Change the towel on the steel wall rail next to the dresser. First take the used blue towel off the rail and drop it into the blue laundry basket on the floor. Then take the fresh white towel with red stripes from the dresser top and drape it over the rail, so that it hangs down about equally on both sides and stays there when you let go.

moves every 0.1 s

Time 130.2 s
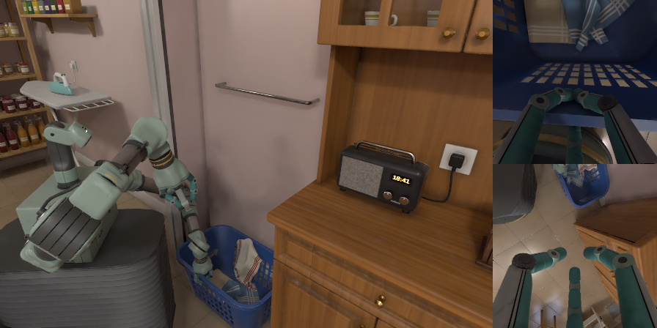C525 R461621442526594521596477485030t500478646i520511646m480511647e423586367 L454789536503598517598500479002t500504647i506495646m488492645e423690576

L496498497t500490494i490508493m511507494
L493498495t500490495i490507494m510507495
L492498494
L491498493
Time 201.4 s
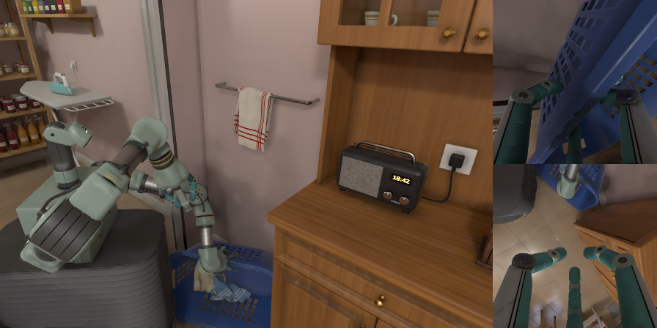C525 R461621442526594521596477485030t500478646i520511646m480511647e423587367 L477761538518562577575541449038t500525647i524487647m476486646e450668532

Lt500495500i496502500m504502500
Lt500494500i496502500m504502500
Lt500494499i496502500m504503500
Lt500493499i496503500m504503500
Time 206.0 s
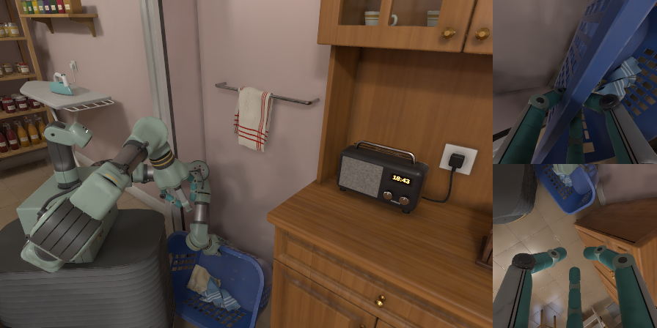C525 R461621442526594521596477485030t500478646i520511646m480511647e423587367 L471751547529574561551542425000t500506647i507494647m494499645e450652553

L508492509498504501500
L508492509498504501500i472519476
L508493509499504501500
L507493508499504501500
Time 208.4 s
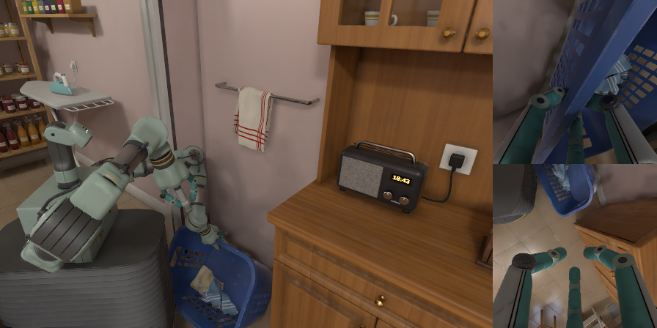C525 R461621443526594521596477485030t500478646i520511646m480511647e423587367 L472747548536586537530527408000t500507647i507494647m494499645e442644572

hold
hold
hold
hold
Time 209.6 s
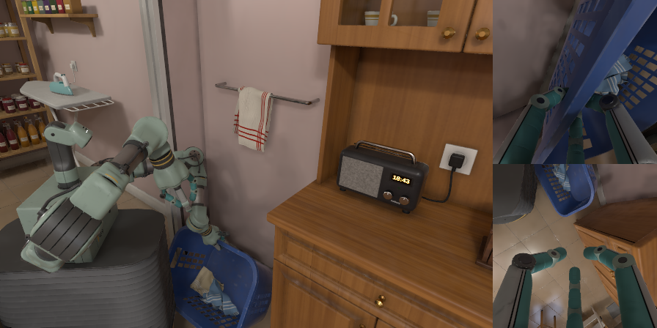C525 R461621443526594521596477485030t500478646i520511646m480511647e423587367 L473748549536586537532526409000t500507647i507494647m494499645e442645573

L507504505499498500500
L508505507499498500500
L510505511499498501500e494512508
L512504515e491515512
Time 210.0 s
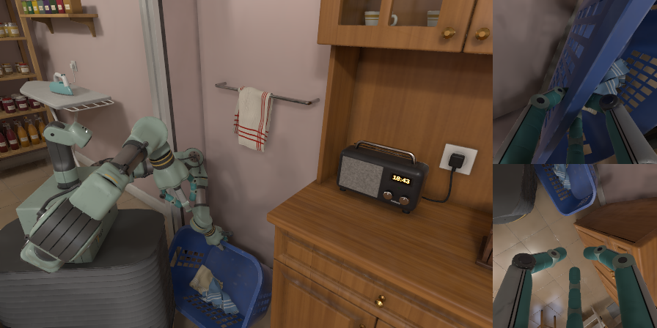C525 R461621442526594521596477485030t500478646i520511646m480511647e423587367 L477750551534586537534525409000t500507647i507494647m494499645e441647573

L514502517e489513515
L515499518499500501500i472520475m526513478e492507511
L516498518
L516499519499500501500
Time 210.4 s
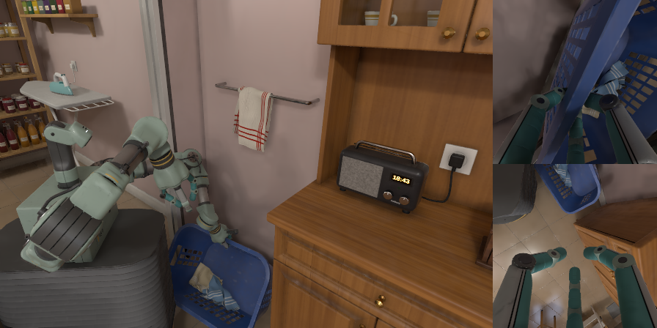C525 R461621443526594521596477485030t500478646i520511646m480511647e423586367 L482752557533587537534526409000t500507647i507494647m494499645e438649577

L517501519
L517502519
L517502519i473521476
L517503520499500500500
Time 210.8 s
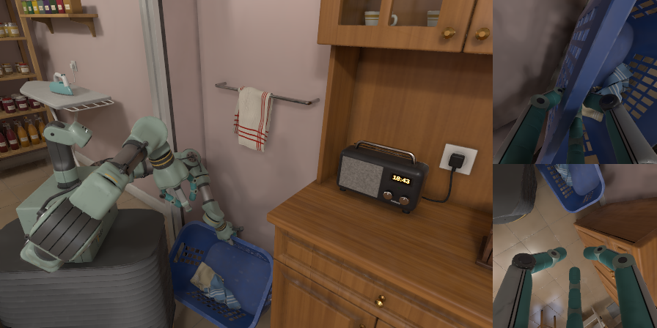C525 R461621442526594521596477485030t500478646i520511646m480511647e423586367 L487753564532587537534526409000t500507647i507494647m494499645e437650579

L517504520
L517505519
L515506517
L514507515500501500500m526513479
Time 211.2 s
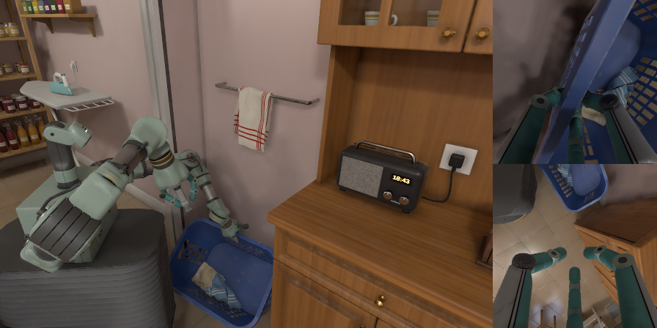C525 R461621442526594521596477485030t500478646i520511646m480511647e423586367 L493754570532588536534525409000t500506647i507494647m494499645e436652580

L513508514e499518499
L512509513
L512510513
L511511514
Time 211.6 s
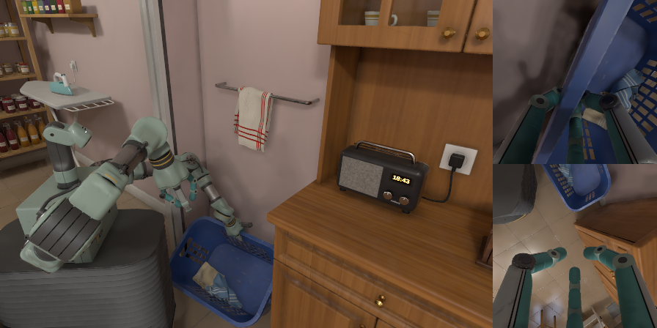C525 R461621442526594521596477485030t500478646i520511646m480511647e423587367 L497756575532588536534525409000t500506647i507493647m494498645e435656581

L511512513501500499500
L511512513
L511512512
L511513512502501499500
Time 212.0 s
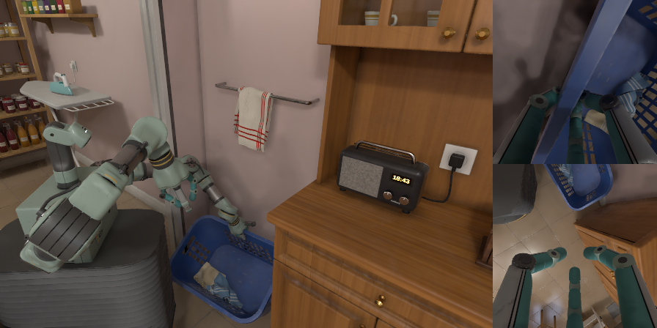C525 R461621442526594521596477485030t500478646i520511646m480511647e423587367 L501759580532588536534524409000t500506647i508493647m494499645e435659580

L511513512
L510512510
L507510507
hold
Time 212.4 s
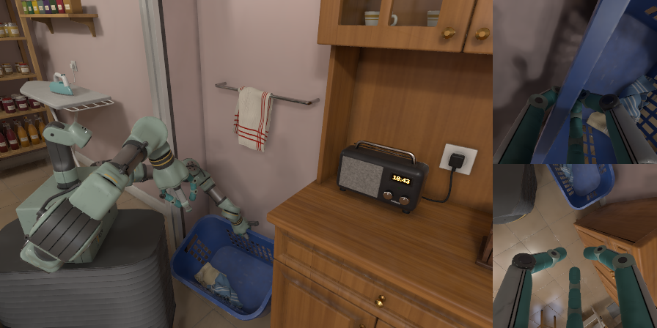C525 R461621442526594521596477485030t500478646i520511646m480511647e423587367 L505761584532588535534524409000t500506647i509492647m494499645e436662578

hold
hold
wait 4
L496501495500500501500
L493497492498501504500
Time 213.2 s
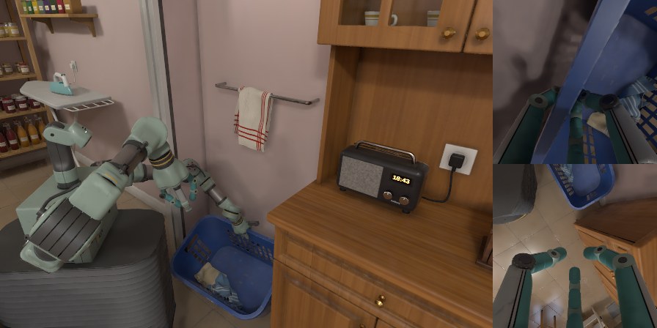C525 R461621442526594521596477485030t500478646i520511646m480511647e423587367 L505761584532588535534524409000t500506647i509492647m494499645e436662578

L491494490496501506500
L490493490495501507500
L490492490494500507500
L490491490493500507500
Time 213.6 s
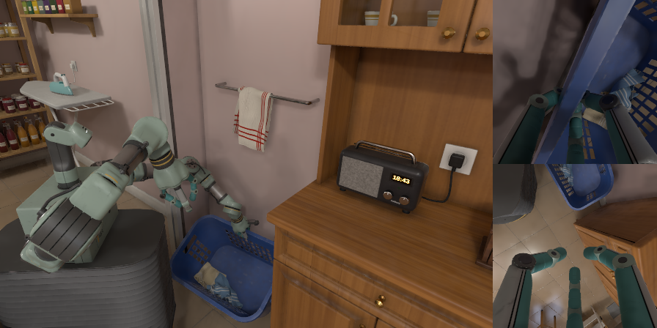C525 R461621442526594521596477485030t500478646i520511646m480511647e423587367 L503759581525592528531520407000t500506647i507494646m494499645e435660579

L490491490492500508500
L490492491492501508500
L490492491491500508500
L490493491491500508500
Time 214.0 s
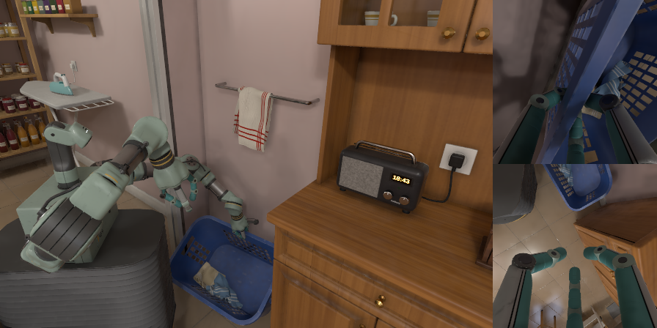C525 R461621443526594521596477485030t500478646i520511646m480511647e423587367 L499757577517597520529514405000t500506647i507494647m494499645e435658581

L491494491491500508500
L491495491491500509500
L491496491490500509500
L490496490490501509500
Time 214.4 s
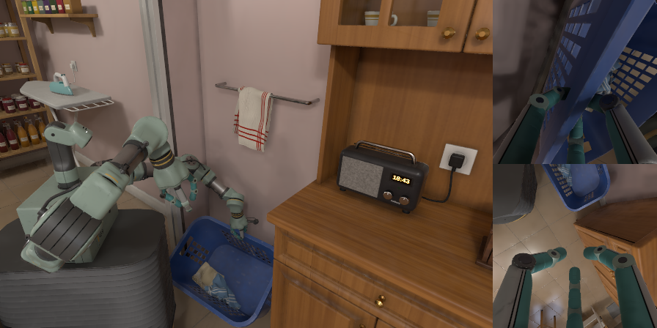C525 R461621443526594521596477485030t500478646i520511646m480511647e423587367 L497757575509599511529508405000t500507647i508494647m494499645e434658581

L490495490490501510500m526512479
L491494491490501510500
L495492493i470520475
hold
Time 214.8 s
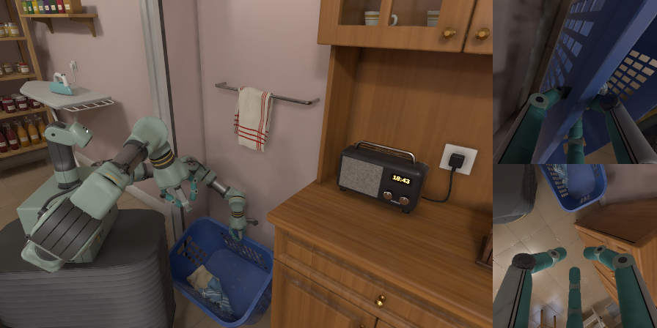C525 R461621443526594521596477485030t500478646i520511646m480511647e423587367 L494757572501600502528502404000t500507647i510494647m494499645e434659580

L497493498497499504500
hold
hold
L498494499497500503500
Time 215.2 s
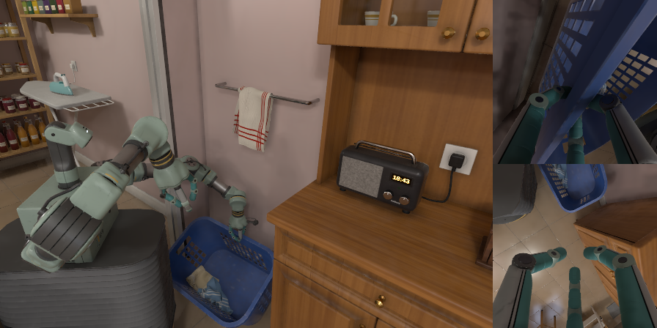C525 R461621443526594521596477485030t500478646i520511646m480511647e423587367 L494756572500600501528501404000t500507647i510494648m494499645e435659580

hold
L498494499497500503500
hold
hold
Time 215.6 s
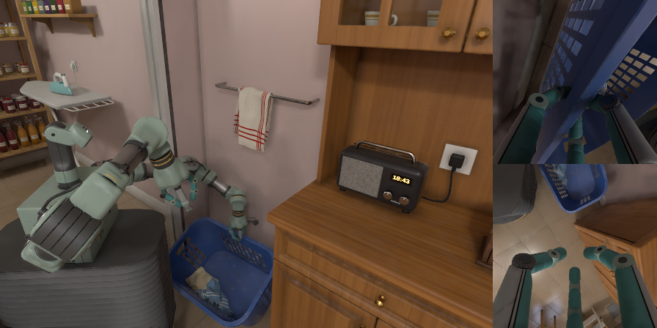C525 R461621443526594521596477485030t500478646i520511646m480511647e423587367 L494756571500600500528500404000t500507647i510494648m494499645e435659580

L498495499498500503500
hold
Lt501476483i468519474m525511480
L498495499498500503500
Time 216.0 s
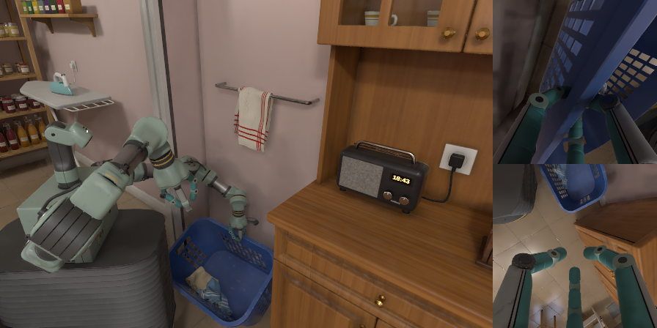C525 R461621443526594521596477485030t500478646i520511646m480511647e423587367 L494756571499600500528500404000t500507647i510494648m494499645e435660580

hold
hold
hold
hold
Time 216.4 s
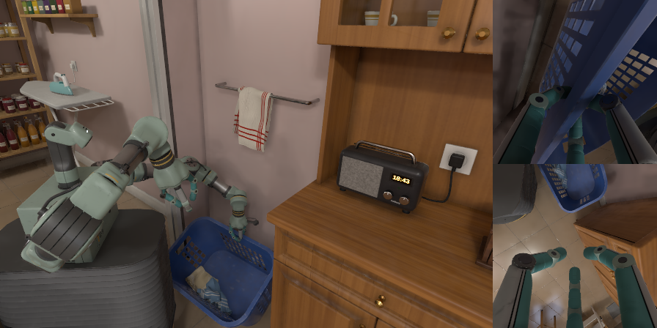C525 R461621443526594521596477485030t500478646i520511646m480511647e423587367 L494756571499600500528500404000t500507647i510494648m494499645e435660579

Lt501476484
L496494499
Lt501476484
Lt501476484
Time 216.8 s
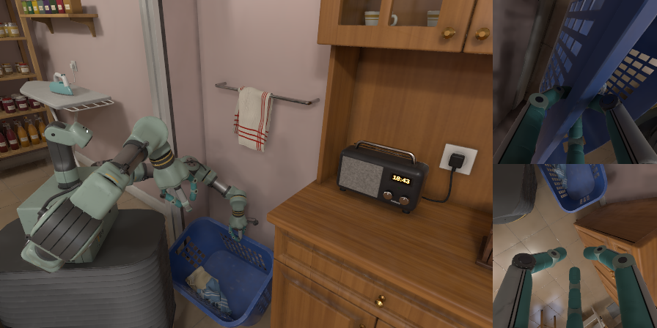C525 R461621443526594521596477485030t500478646i520511646m480511647e423587367 L493756571499600500528500404000t500507647i510494648m494499645e435659580

Lt501476484
Lt501476484i468518474
Lt501476484
Lt502476484
Lt502476484m525511481
L497497498t502476484
L496499496497499503500t502476484
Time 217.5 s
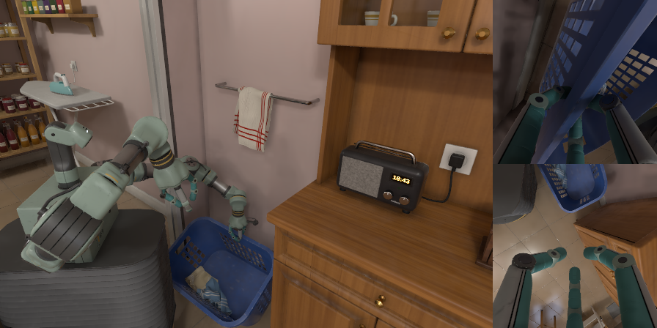C525 R461621443526594521596477485030t500478646i520511646m480511647e423587367 L493756571499600500528500404000t500507647i510494648m494499645e435659580

L495502494t502476484i467518474
L495503494t502476484i467518473
L497504496498499502500t502476484
L500506499500499500500t502476484
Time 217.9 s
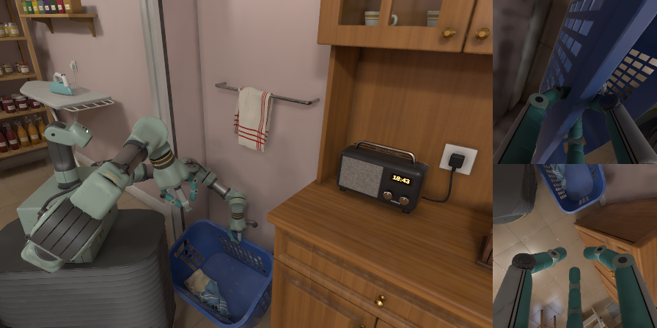C525 R461621443526594521596477485030t500478646i520511646m480511647e423587367 L493759570499600499529499404000t500506647i510494648m494499645e435661579

L503506504501499499500t502476484
L506506508502499499500t502476484
L507506511502500499500t502476484
L509507512503500498500t502476484
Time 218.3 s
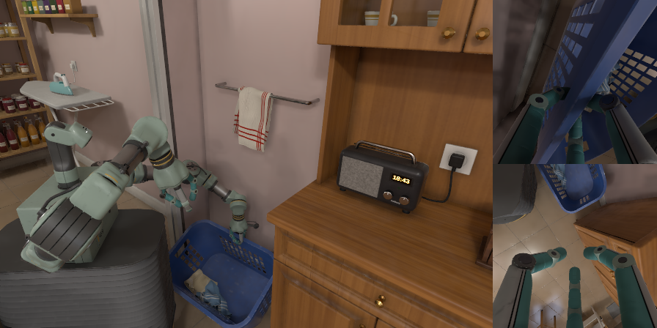C525 R461621443526594521596477485030t500478646i520511646m480511647e423587367 L495762572501600502530502405000t500506647i508494647m494498645e435664577

L510507512503500497500t502476484
L510510512504500496500t502476484
L509510512504500496500t502477484m526513478
L509510511504500496500t502477484
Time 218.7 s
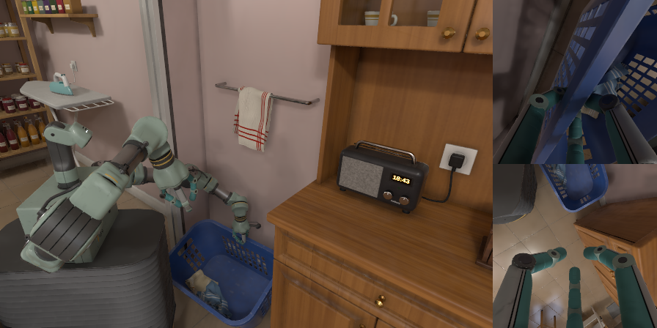C525 R461621443526594521596477485030t500478646i520511646m480511647e423587367 L499766577506600507530505405000t500506647i508494647m495498645e436667574

L508510510505500496500m525514479
L508510509505500495500
L507510509506501495500
L506510509506500494500
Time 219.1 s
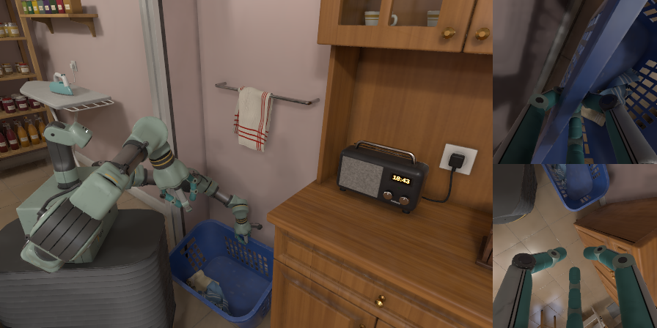C525 R461621443526594521596477485030t500478646i520511646m480511647e423587367 L502769580511599512530509405000t500505646i508493647m495498645e437671571

L507510509506500494500
L507510509506500494500
L507511510506500494500
L507511509507501494500i469519475
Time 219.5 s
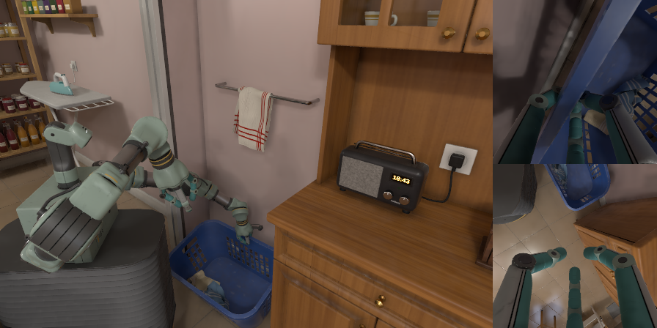C525 R461621442526594521596477485030t500478646i520511646m480511647e423587367 L505772584516597517531512406000t500505646i509493646m494498645e437675568

L506512508509500491500t500488493i483511490m514507491
L505511507509500491500t500500501i499501500m501500500
L504510506509500491500t500501500i499501500m499499500
L504508505508500492500t500502500i498501499m498498500
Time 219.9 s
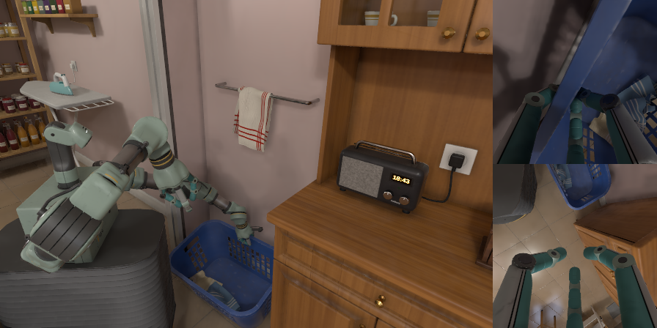C525 R461621443526594521596477485030t500478646i520511646m480511647e423587367 L507775586523594524532516407007t500508647i515490649m492498645e437677567

L503507504507500493500t500503499i497501498m498498500
L503506503506501493500t500509499i500500497m494495500
L503506503505501494500t500519499i507497496m486490501
L503505503505501494500t500527498i516492495m476483500
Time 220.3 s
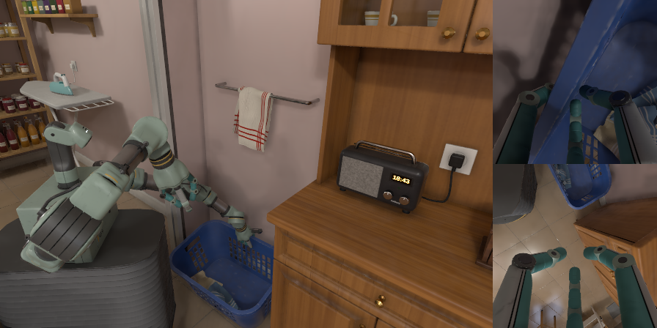C525 R461621443526594521596477485030t500478646i520511646m480511647e423587367 L509778588529591530533520408025t500521646i520487647m484492646e436680566

L503505504505500494500t500524500i522490496m477485501
L502504504505500494500t500513501i519491497m486491501
L502505504505500494500t500504501i513494497m495497500
L502505503505500494500i506497498
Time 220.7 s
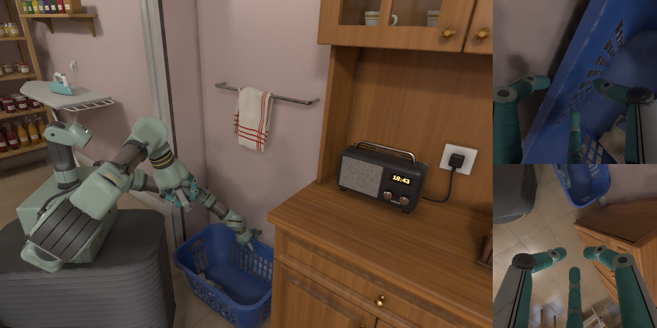C525 R461621443526594521596477485030t500478646i520511646m480511647e423587367 L510780590535587534534522409067t500538646i542477643m467481646e436682564

L502505503504500495500i498501501m501501500
L502505504504500495500i492504503
L501503503504500496500i491505503
Li492504502
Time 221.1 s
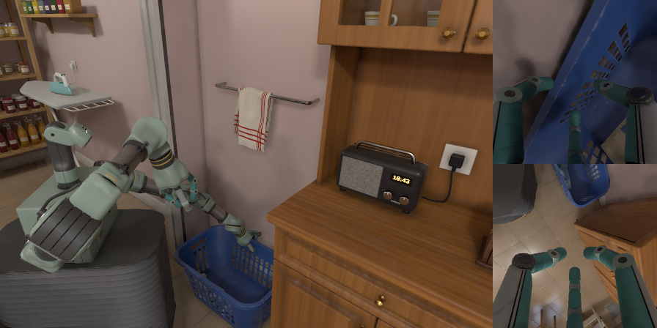C525 R461621442526594521596477485030t500478646i520511646m480511647e423587367 L511782591539584538535525410062t500538646i536480646m468481646e435686561

hold
L498497499
hold
L498496499
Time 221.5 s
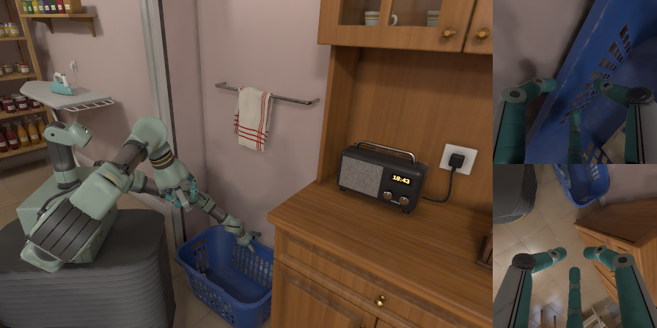C525 R461621442526594521596477485030t500478646i520511646m480511647e423587367 L511782591540583539536525410059t500538646i533481646m468481646e435686561

L498496499
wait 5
L499497500
hold
hold
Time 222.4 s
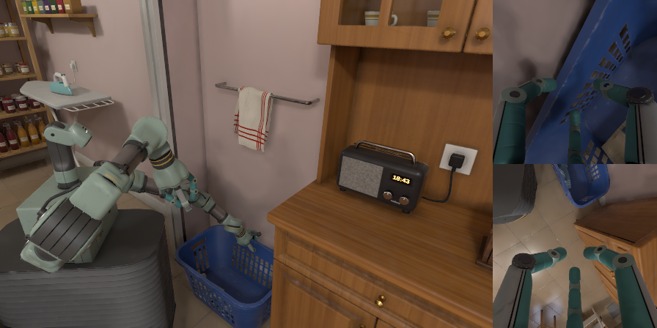C525 R461621442526594521596477485030t500478646i520511646m480511647e423587367 L511781591540583539535525410059t500538646i533481646m468481646e435685562

hold
L497490497t500503500i503498500m496498500e499492510
L494482493
L491473490m497498500
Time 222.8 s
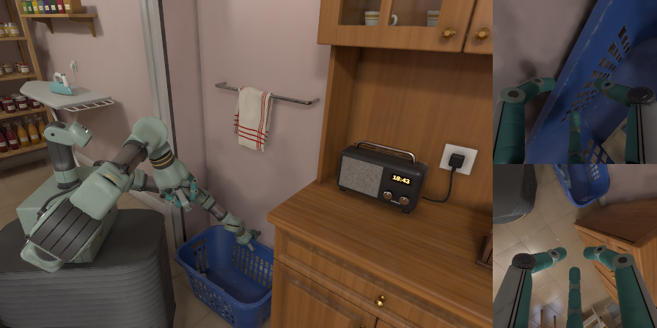C525 R461621443526594521596477485030t500478646i520511646m480511647e423586367 L511779590540583539536525410065t500540646i535480646m465480646e435683564

L488468488
L487466489499499499500
L486465489498497499500
L483462489497494499500
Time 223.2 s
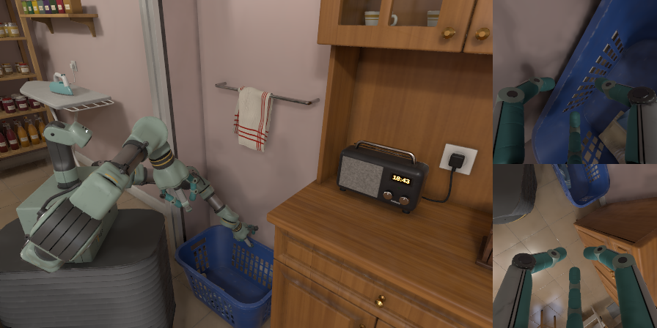C525 R461621443526594521596477485030t500478646i520511646m480511647e423586367 L507768586540583539537524410066t500541646i535479646m465480646e435670575

L480457488495490499500
L475451488493485498500
L472446487491481498500
L470444487490478497500
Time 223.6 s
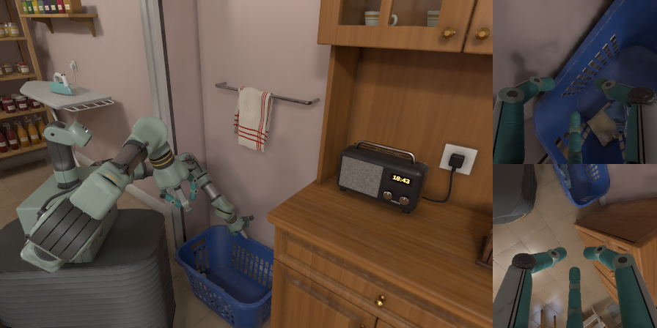C525 R461621443526594521596477485030t500478646i520511646m480511647e423586367 L499753582536585538552516416066t500541646i535479646m465480646e432657584

L469442487489477497500e486460523
L469443487489477497500e482461523
L469443488489477497500e482463521
L470445488490478498500
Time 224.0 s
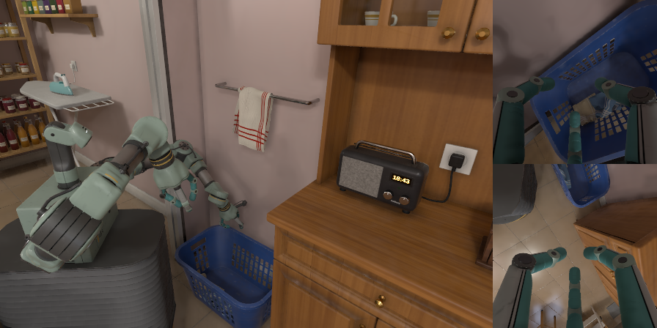C525 R461621443526594521596477485030t500478646i520511646m480511647e423587367 L489735578530588536572504431066t500541646i535479646m465480646e426644592

L472448489490480498500
L477458490492483498500
L482468492494487499500
L489480495
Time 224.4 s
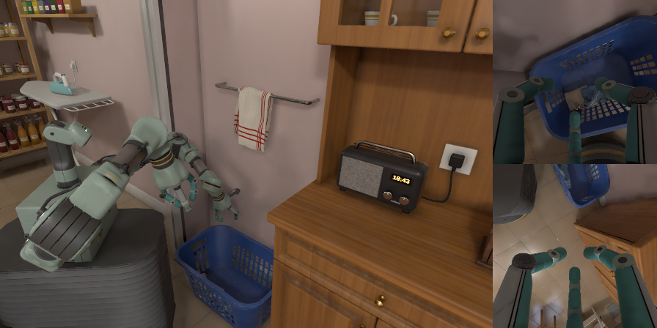C525 R461621443526594521596477485030t500478646i520511646m480511647e423586367 L482723575526591533583497444066t500541646i535479646m465480646e420636597

L494490498498496500500
hold
L499498500
hold
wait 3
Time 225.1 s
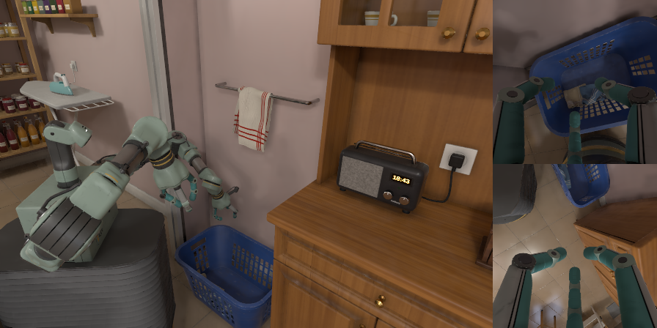C525 R461621443526594521596477485030t500478646i520511646m480511647e423586367 L481720575525591533585496447066t500541646i535479646m465480646e419635598

L501499500
hold
hold
hold
hold
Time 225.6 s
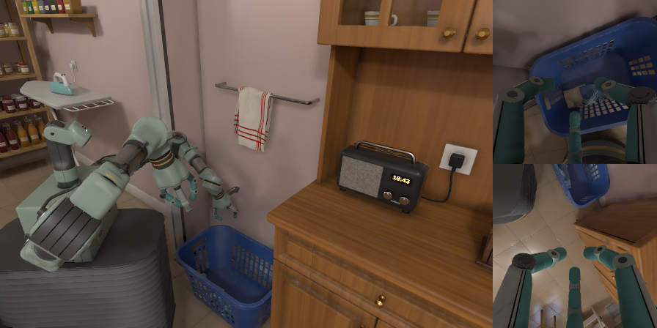C525 R461621443526594521596477485030t500478646i520511646m480511647e423586367 L481721575525591533585496447066t500541646i535479646m465480646e420635597

hold
hold
hold
hold
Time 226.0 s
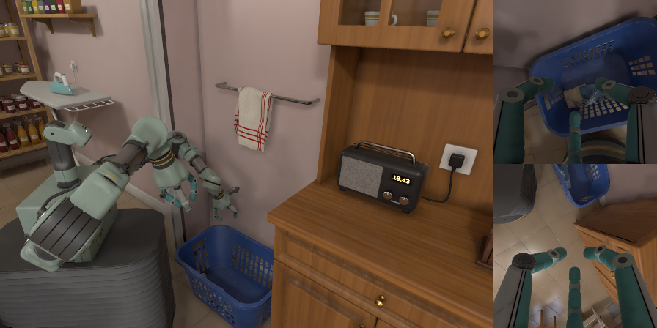C525 R461621443526594521596477485030t500478646i520511646m480511647e423586367 L481721575525591533585496447066t500541646i535479646m465480646e420635597

hold
hold
hold
hold
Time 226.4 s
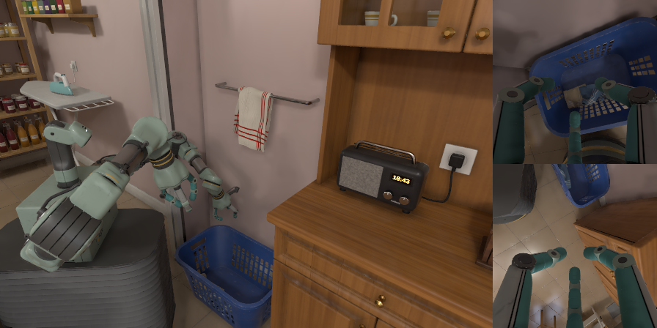C525 R461621443526594521596477485030t500478646i520511646m480511647e423586367 L481721575525591533585496447066t500541646i535479646m465480646e420635597

done
